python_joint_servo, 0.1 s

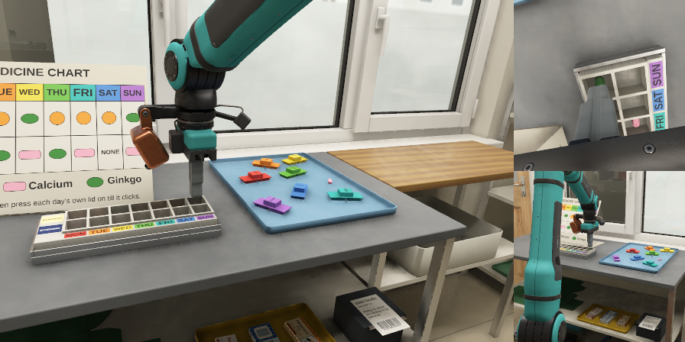R joints -9 11 108 0 60 -74, 713 100 61, 0 0 -100, -99 13 0, 0. Camera 109 324 331, 81 -48 -34, -49 -87 5
arm.servo_j([-0.152, 0.189, 1.892, -0.002, 1.055, -1.292])
arm.gripper.move(0.000)

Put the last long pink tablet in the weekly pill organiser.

arm.servo_j([-0.123, 0.185, 1.888, -0.002, 1.064, -1.339])
arm.gripper.move(0.022)
